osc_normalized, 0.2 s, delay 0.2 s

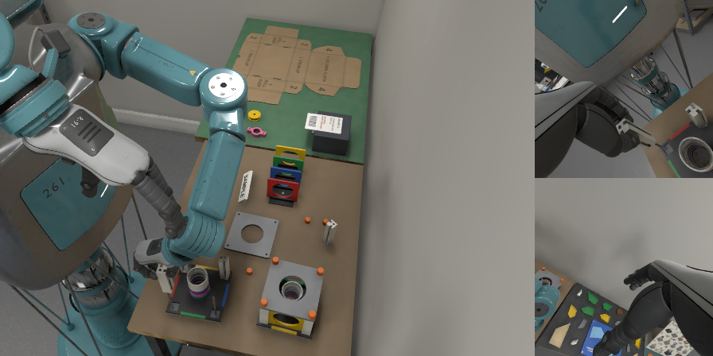R 413 -138 592, 0 0 -100, 100 0 0, 96, tips 15 -12 123, 21 106 124, 4 106 125. L 319 -37 185, 1 0 -100, 98 22 1, 16, tips 16 -30 124, 22 -60 125, 4 -60 125. Base. Camera 663 -356 997, -23 61 -76, 92 39 3

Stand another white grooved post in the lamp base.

[0.000, 0.000, 0.000, 0.000, 0.000, 0.000, -1.00, 0.000, 0.000, 0.000, 0.000, 0.000, 0.000, 0.000, 0.000, 0.000, -0.001, -0.001, -0.215, 0.001, 0.004, 0.025, 0.98, 0.000, 0.000, 0.000, 0.000, 0.000, 0.000, 0.000, 0.000, 0.000, 0.000, 0.000, 0.000]
